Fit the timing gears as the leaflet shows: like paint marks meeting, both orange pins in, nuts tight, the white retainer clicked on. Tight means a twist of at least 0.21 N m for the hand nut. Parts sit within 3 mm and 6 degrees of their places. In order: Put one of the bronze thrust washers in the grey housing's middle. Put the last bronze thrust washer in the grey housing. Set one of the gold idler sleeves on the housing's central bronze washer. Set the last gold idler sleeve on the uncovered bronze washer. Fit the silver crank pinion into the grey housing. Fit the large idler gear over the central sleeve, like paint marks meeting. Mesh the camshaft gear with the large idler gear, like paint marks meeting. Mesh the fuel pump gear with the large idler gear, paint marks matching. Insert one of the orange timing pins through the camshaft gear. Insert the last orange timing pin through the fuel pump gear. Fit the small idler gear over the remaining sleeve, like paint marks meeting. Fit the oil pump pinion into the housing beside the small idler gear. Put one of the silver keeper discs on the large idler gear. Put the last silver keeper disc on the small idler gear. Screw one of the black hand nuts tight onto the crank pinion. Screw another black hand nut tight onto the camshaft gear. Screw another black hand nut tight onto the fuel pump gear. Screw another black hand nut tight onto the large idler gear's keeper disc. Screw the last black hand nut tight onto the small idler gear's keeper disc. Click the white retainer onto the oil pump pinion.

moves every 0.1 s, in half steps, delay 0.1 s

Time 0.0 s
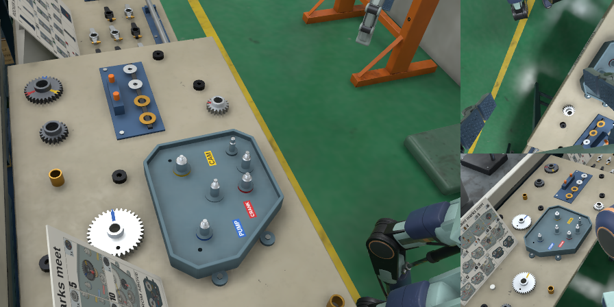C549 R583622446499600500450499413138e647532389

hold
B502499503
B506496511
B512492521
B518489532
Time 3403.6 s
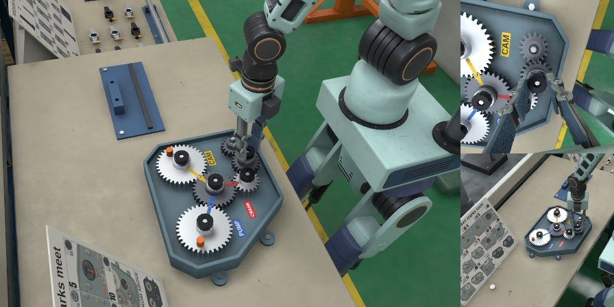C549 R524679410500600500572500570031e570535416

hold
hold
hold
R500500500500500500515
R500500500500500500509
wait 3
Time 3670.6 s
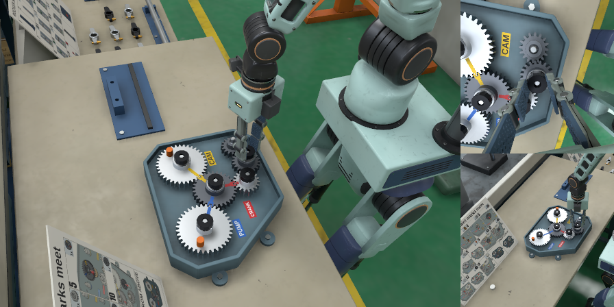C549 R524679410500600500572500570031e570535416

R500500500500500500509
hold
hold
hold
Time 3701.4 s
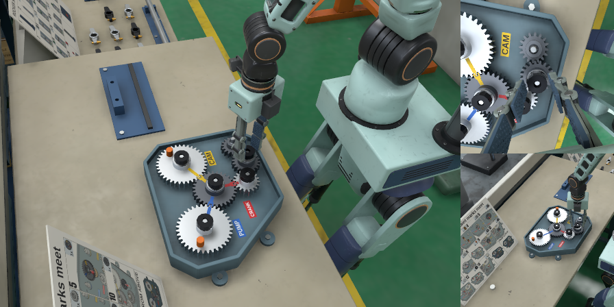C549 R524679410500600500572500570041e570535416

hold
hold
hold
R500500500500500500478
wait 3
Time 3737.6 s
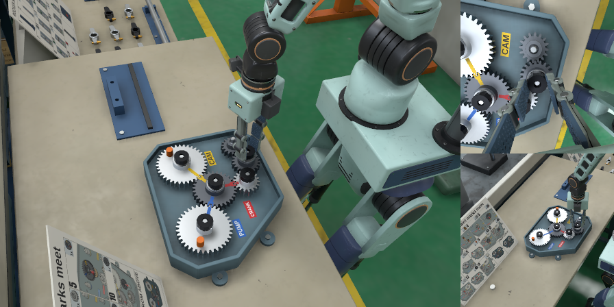C549 R524679410500600500572500570031e570535416

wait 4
R500500500500500500514
R500500500500500500509
hold
hold
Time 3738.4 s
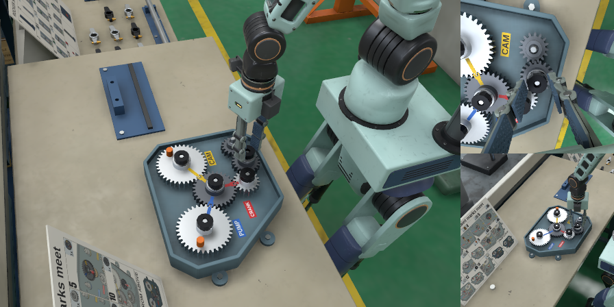C549 R524679410500600500572500570041e570535416

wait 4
R500500500500500500478
hold
hold
hold
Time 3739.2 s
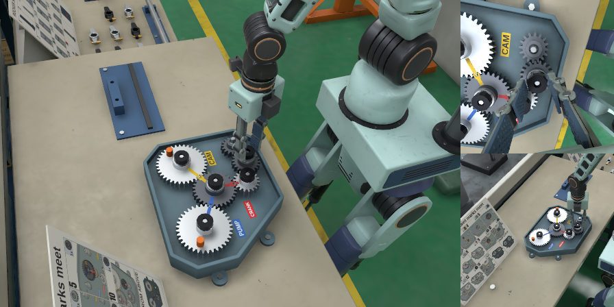C549 R524679410500600500572500570033e570535416

hold
hold
hold
hold
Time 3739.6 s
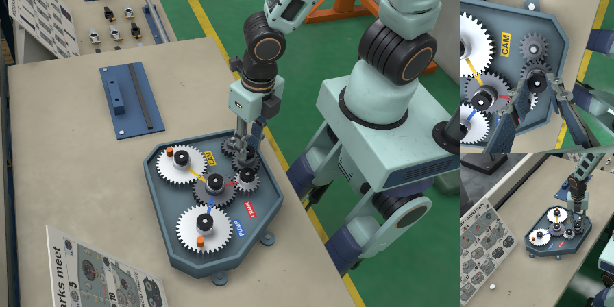C549 R524679410500600500572500570031e570535416

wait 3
R500500500500500500514
R500500500500500500509
hold
hold
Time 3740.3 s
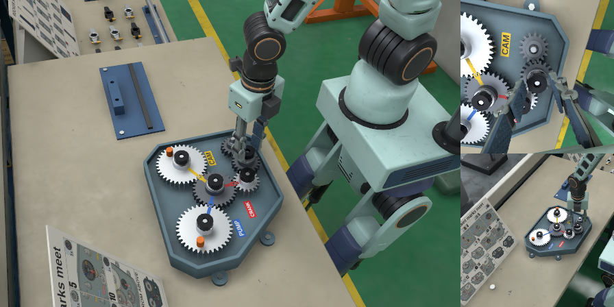C549 R524679410500600500572500570040e570535416

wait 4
R500500500500500500478
hold
hold
hold
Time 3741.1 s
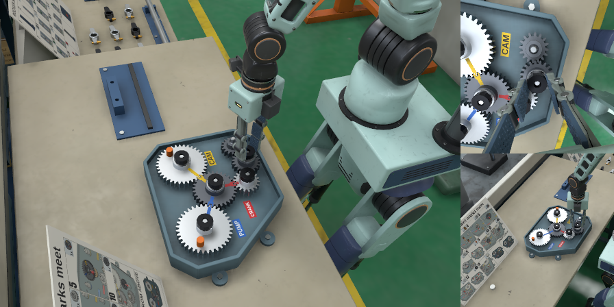C549 R524679410500600500572500570032e570535416

hold
hold
hold
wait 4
R500500500500500500515
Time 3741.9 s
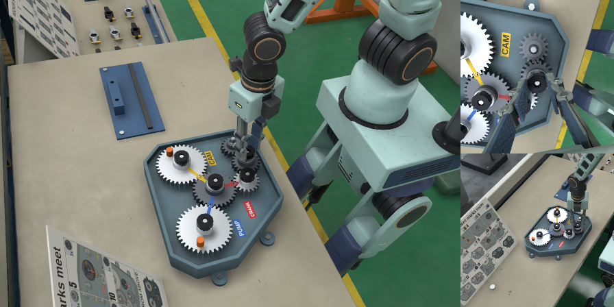C549 R524679410500600500572500570031e570535416

R500500500500500500509
hold
hold
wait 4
R500500500500500500478
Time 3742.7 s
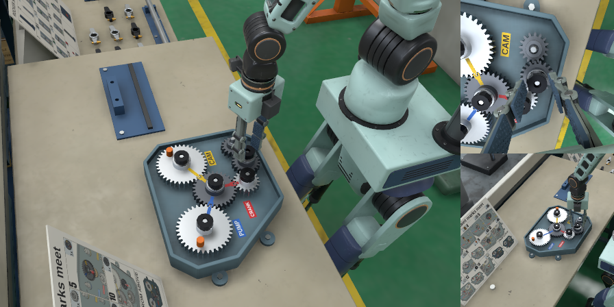C549 R524679410500600500572500570040e570535416

hold
hold
hold
hold
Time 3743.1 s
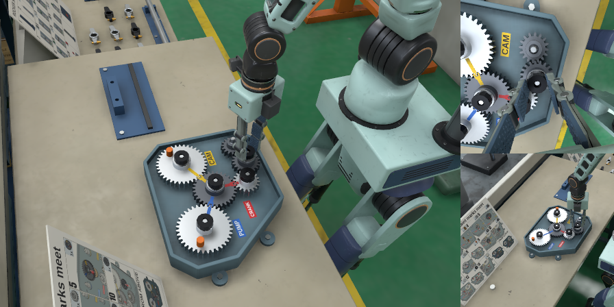C549 R524679410500600500572500570032e570535416

hold
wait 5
R500500500500500500515
R500500500500500500509
hold
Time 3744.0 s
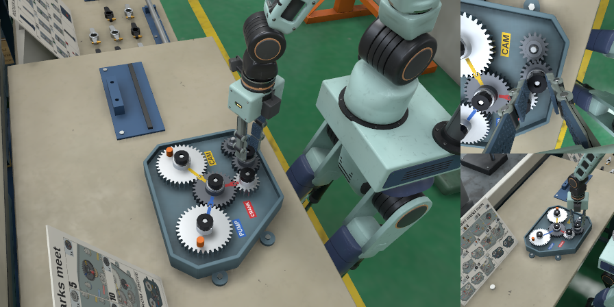C549 R524679410500600500572500570032e570535416

hold
hold
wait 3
R500500500500500500478
hold
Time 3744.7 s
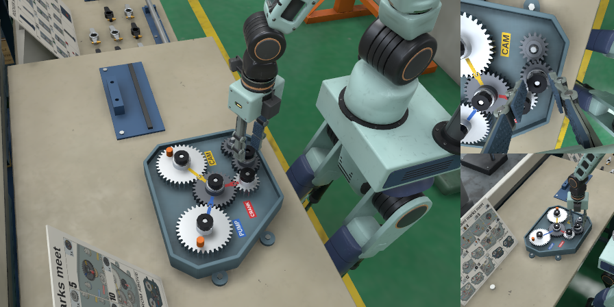C549 R524679410500600500572500570040e570535416

hold
hold
hold
hold
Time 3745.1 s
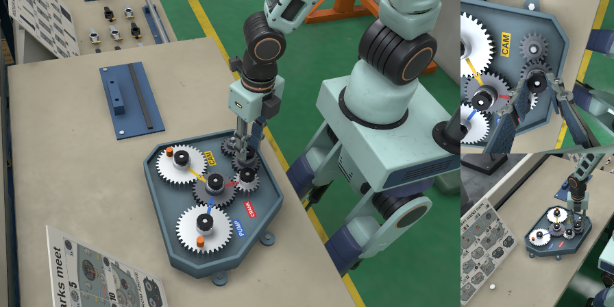C549 R524679410500600500572500570032e570535416

hold
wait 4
R500500500500500500515
R500500500500500500509
hold
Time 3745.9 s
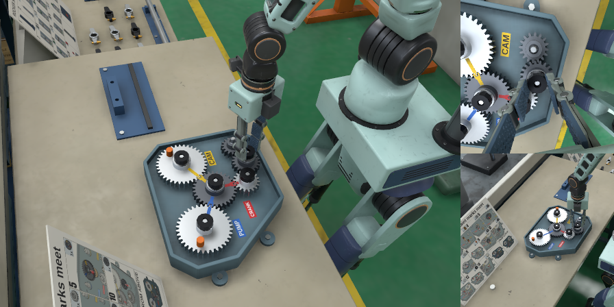C549 R524679410500600500572500570035e570535416

hold
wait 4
R500500500500500500478
hold
hold
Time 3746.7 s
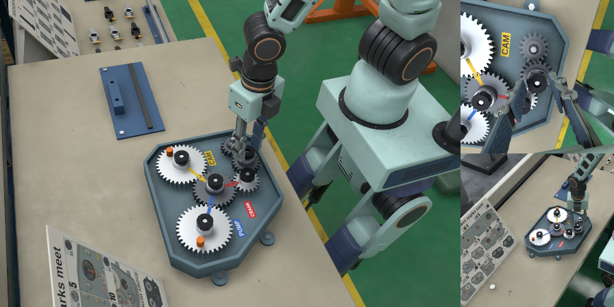C549 R524679410500600500572500570040e570535416

hold
hold
hold
hold
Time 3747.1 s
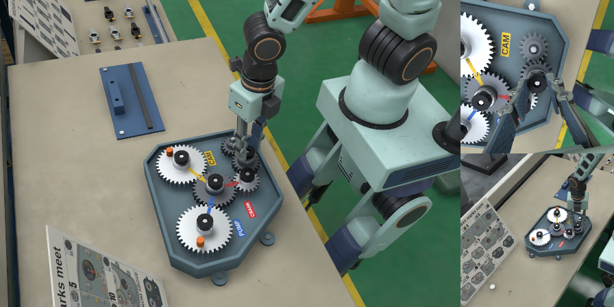C549 R524679410500600500572500570031e570535416

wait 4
R500500500500500500515
R500500500500500500509
hold
hold
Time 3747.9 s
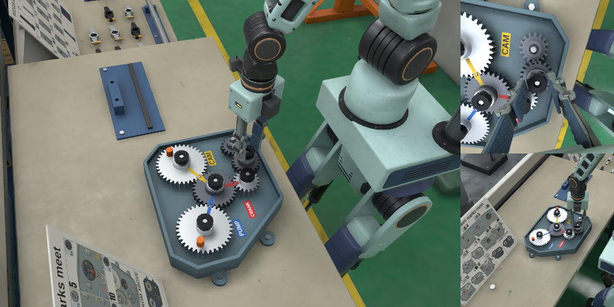C549 R524679410500600500572500570041e570535416

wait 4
R500500500500500500478
hold
hold
hold
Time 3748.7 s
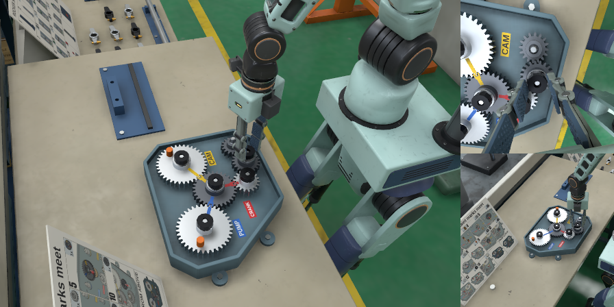C549 R524679410500600500572500570032e570535416

hold
hold
hold
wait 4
R500500500500500500515
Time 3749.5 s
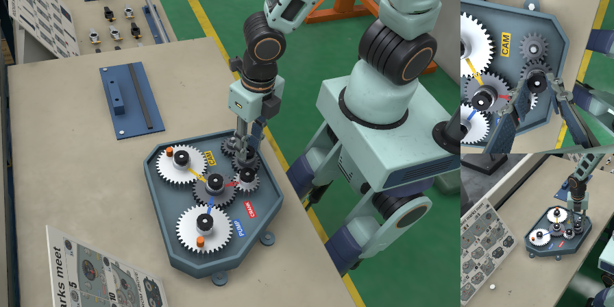C549 R524679410500600500572500570031e570535416

R500500500500500500509
hold
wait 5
R500500500500500500478
hold
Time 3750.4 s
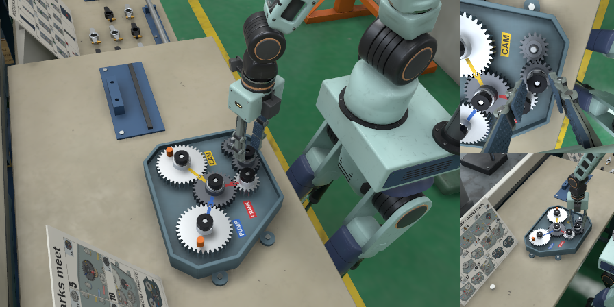C549 R524679410500600500572500570040e570535416

hold
hold
hold
hold
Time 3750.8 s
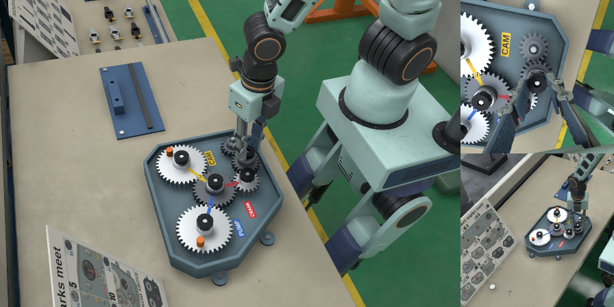C549 R524679410500600500572500570032e570535416

hold
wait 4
R500500500500500500515
R500500500500500500509
hold
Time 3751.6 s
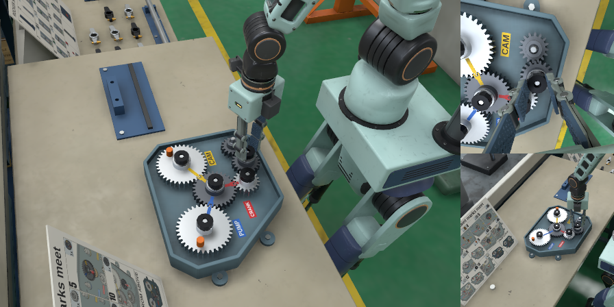C549 R524679410500600500572500570033e570535416

hold
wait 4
R500500500500500500478
hold
hold
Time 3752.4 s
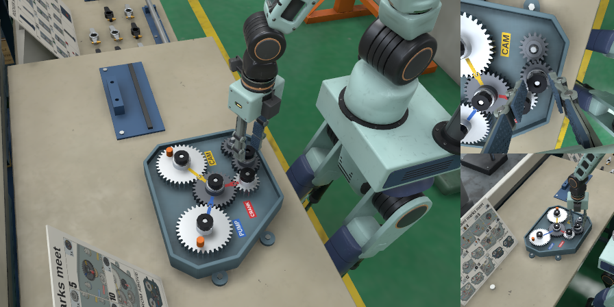C549 R524679410500600500572500570037e570535416

hold
hold
hold
hold
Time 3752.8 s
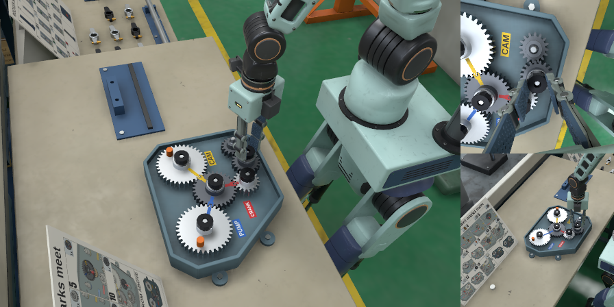C549 R524679410500600500572500570031e570535416

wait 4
R500500500500500500514
R500500500500500500509
hold
hold
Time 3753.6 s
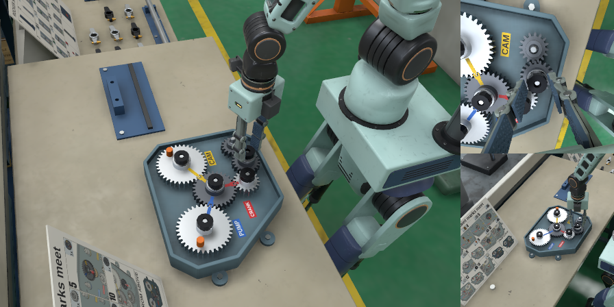C549 R524679410500600500572500570042e570535416

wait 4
R500500500500500500478
hold
hold
hold
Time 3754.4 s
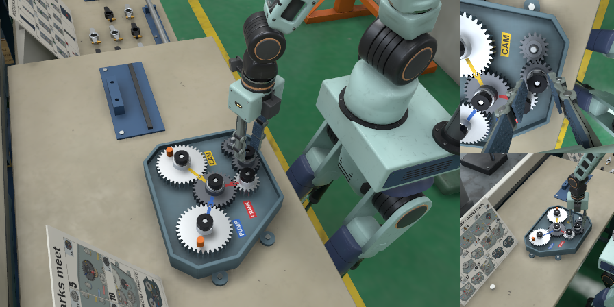C549 R524679410500600500572500570034e570535416

hold
hold
hold
hold
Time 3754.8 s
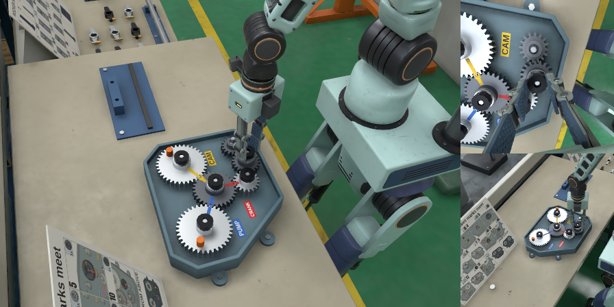C549 R524679410500600500572500570031e570535416

hold
hold
hold
R500500500500500500515
R500500500500500500509
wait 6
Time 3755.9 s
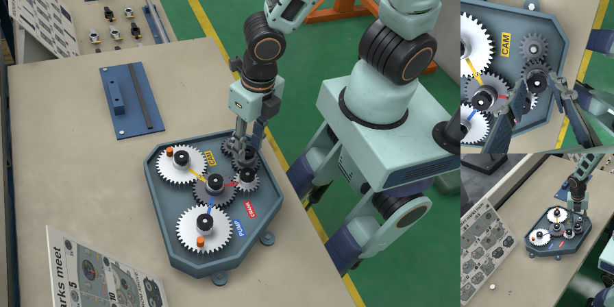C549 R524679410500600500572500570040e570535416

hold
hold
hold
hold
R500500500500500500478
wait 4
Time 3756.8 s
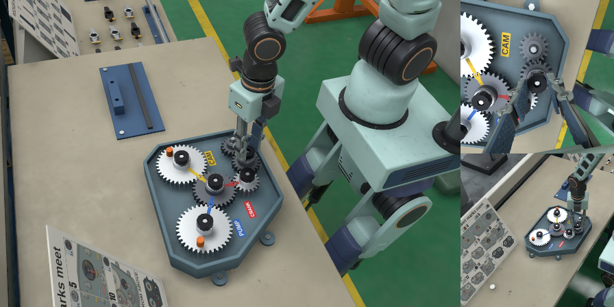C549 R524679410500600500572500570032e570535416

hold
hold
hold
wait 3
R500500500500500500515
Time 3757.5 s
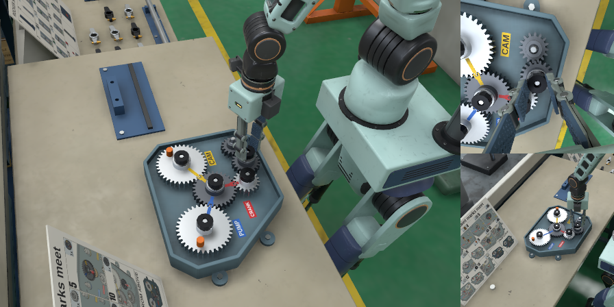C549 R524679410500600500572500570031e570535416

R500500500500500500509
hold
hold
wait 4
R500500500500500500478
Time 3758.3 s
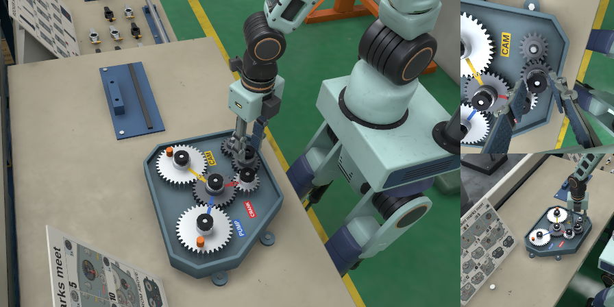C549 R524679410500600500572500570040e570535416

hold
hold
hold
hold
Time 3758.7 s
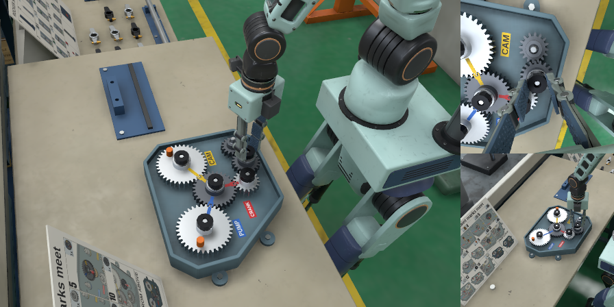C549 R524679410500600500572500570032e570535416

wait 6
R500500500500500500515
R500500500500500500509
hold
hold
hold
hold
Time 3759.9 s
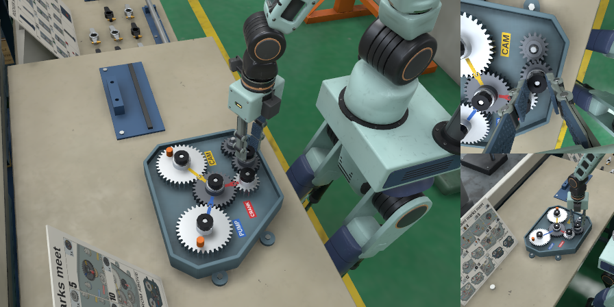C549 R524679410500600500572500570031e570535416

hold
hold
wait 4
R500500500500500500478
hold
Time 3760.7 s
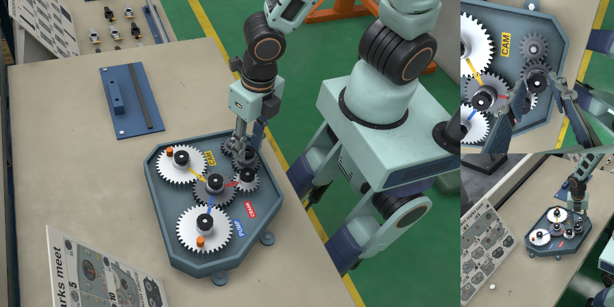C549 R524679410500600500572500570040e570535416

hold
hold
hold
hold
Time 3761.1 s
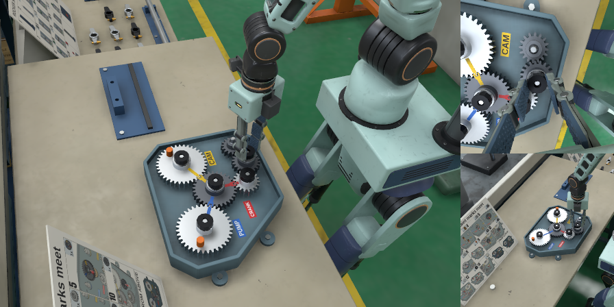C549 R524679410500600500572500570032e570535416

hold
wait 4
R500500500500500500515
R500500500500500500509
hold
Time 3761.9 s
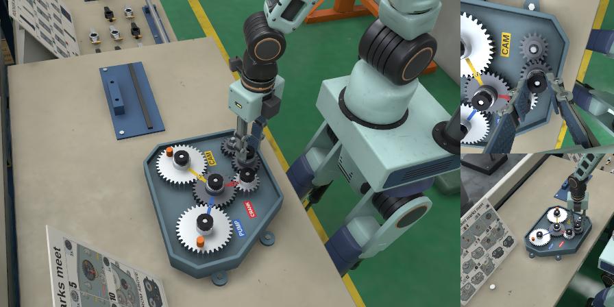C549 R524679410500600500572500570033e570535416

hold
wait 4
R500500500500500500478
hold
hold
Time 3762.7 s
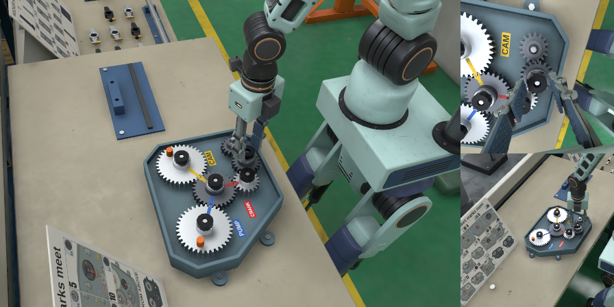C549 R524679410500600500572500570039e570535416

hold
hold
hold
hold
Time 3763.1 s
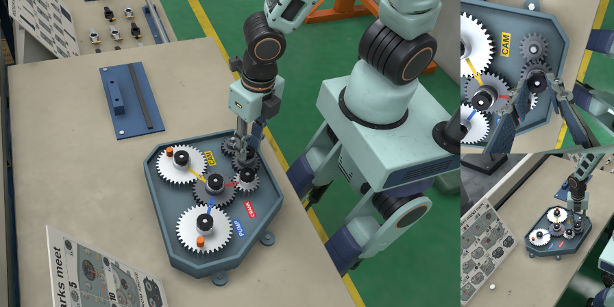C549 R524679410500600500572500570031e570535416

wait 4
R500500500500500500515
R500500500500500500509
hold
hold
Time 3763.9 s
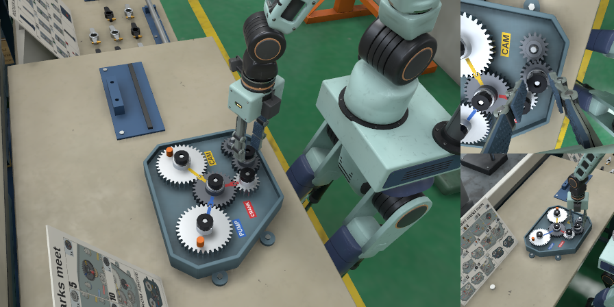C549 R524679410500600500572500570040e570535416

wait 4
R500500500500500500478
hold
hold
hold
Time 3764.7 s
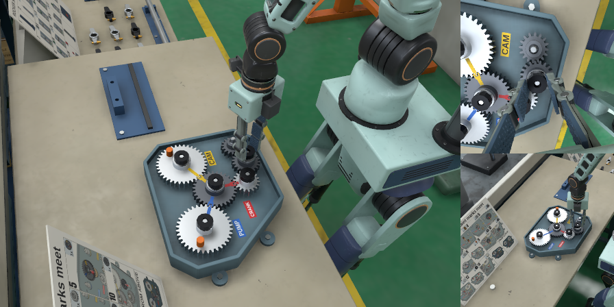C549 R524679410500600500572500570032e570535416

hold
hold
hold
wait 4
R500500500500500500515
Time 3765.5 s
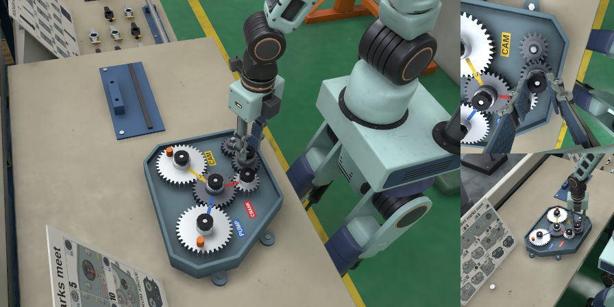C549 R524679410500600500572500570031e570535416

R500500500500500500509
hold
hold
hold
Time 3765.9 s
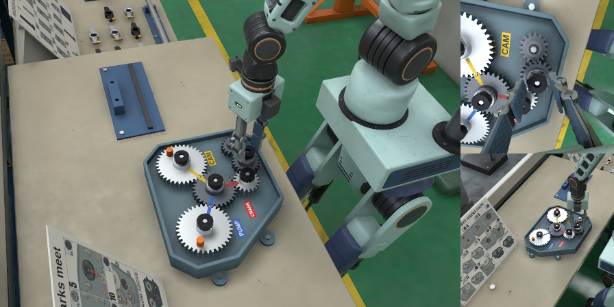C549 R524679410500600500572500570040e570535416

hold
hold
hold
R500500500500500500478
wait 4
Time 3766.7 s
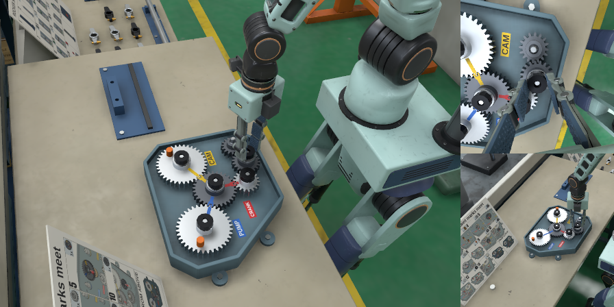C549 R524679410500600500572500570032e570535416

hold
hold
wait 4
R500500500500500500514
R500500500500500500509
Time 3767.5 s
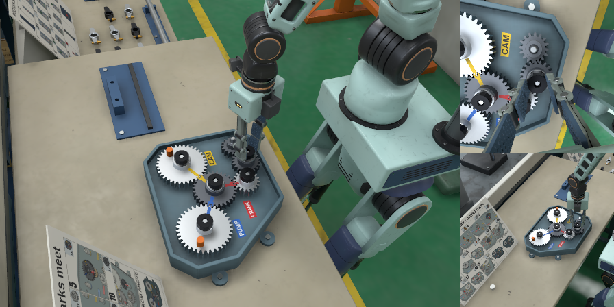C549 R524679410500600500572500570031e570535416

hold
hold
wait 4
R500500500500500500478
hold
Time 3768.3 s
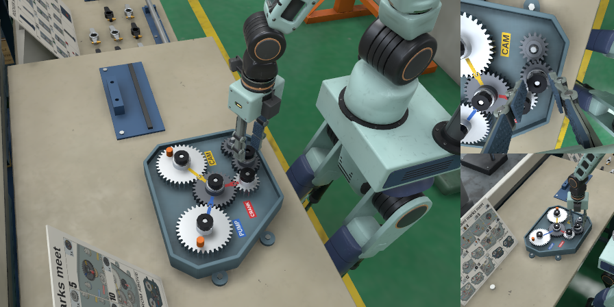C549 R524679410500600500572500570040e570535416

hold
hold
hold
hold
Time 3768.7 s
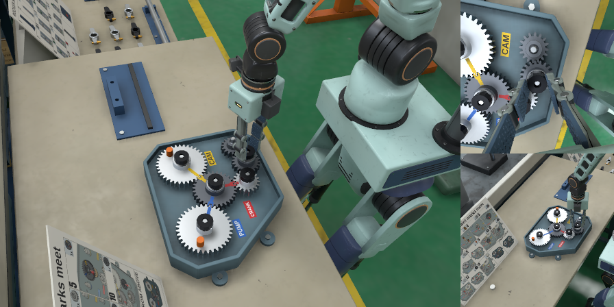C549 R524679410500600500572500570032e570535416

hold
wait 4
R500500500500500500514
R500500500500500500509
hold
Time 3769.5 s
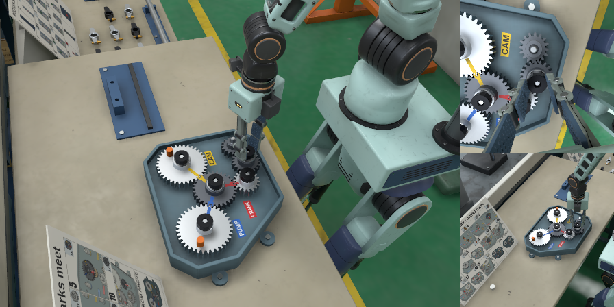C549 R524679410500600500572500570032e570535416

hold
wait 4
R500500500500500500478
hold
hold
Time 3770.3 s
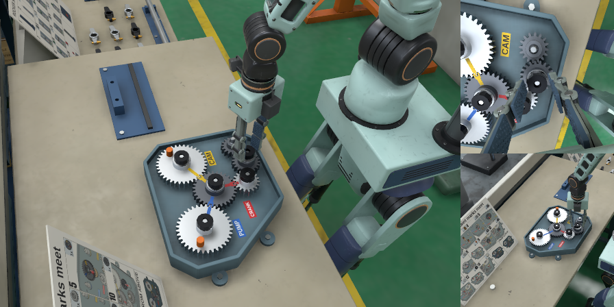C549 R524679410500600500572500570039e570535416

hold
hold
hold
hold
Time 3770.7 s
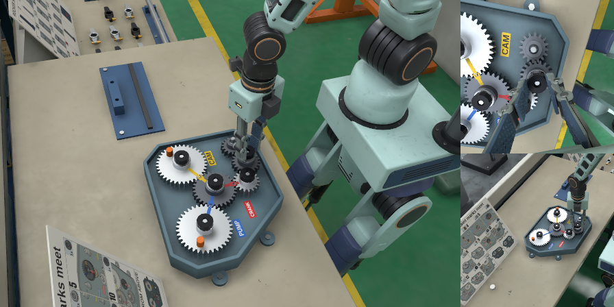C549 R524679410500600500572500570031e570535416

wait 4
R500500500500500500515
R500500500500500500509
hold
hold
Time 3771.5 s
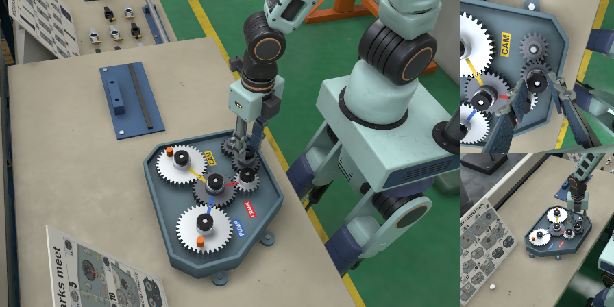C549 R524679410500600500572500570041e570535416

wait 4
R500500500500500500478
hold
hold
hold
